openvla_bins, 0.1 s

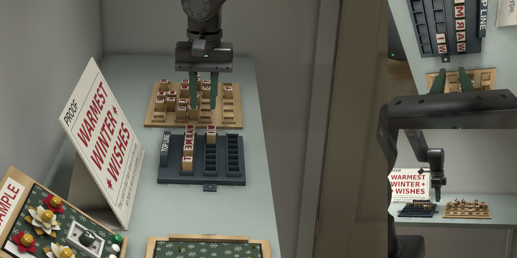R 19 -55 1306, -1 90 43, -100 -3 3, 27. Base. Camera 597, 1 -90 -44

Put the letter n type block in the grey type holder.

124 121 143 128 128 128 62 128 128 128
